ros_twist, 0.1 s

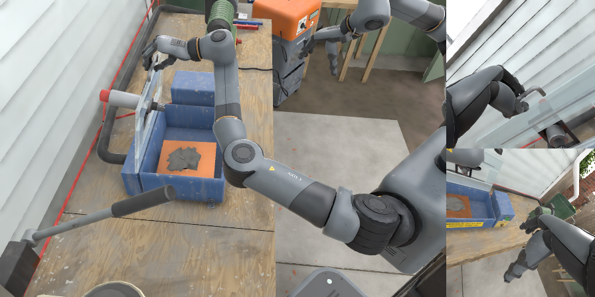R 504 -119 1251, 0 0 -100, 100 0 0, 96, tips 17 -13 122, 29 106 123, 6 107 125, -18 107 121. L 806 278 1254, 45 46 -77, -55 -54 -64, 10, tips 16 -28 124, 24 -55 125, 6 -53 125, -13 -53 121. Camera 13 688 1843, 50 -45 -74, -64 -77 2

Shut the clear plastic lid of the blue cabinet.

right_twist: {linear: {x: 0.000, y: 0.000, z: 0.000}, angular: {x: 0.00, y: 0.00, z: 0.00}}
right_gripper: {position: 0.096}
right_thumb: {thumb_x: 0.000, thumb_y: 0.000, thumb_z: 0.000}
right_index: {index_x: 0.000, index_y: 0.000, index_z: 0.000}
right_middle: {middle_x: 0.000, middle_y: 0.000, middle_z: 0.000}
right_ring: {ring_x: 0.000, ring_y: 0.000, ring_z: 0.000}
left_twist: {linear: {x: 0.000, y: 0.000, z: 0.000}, angular: {x: 0.00, y: 0.00, z: 0.00}}
left_gripper: {position: 0.000}
left_thumb: {thumb_x: 0.009, thumb_y: -0.101, thumb_z: -0.030}
left_index: {index_x: -0.008, index_y: 0.034, index_z: -0.024}
left_middle: {middle_x: 0.000, middle_y: 0.004, middle_z: -0.019}
left_ring: {ring_x: -0.001, ring_y: 0.012, ring_z: -0.008}
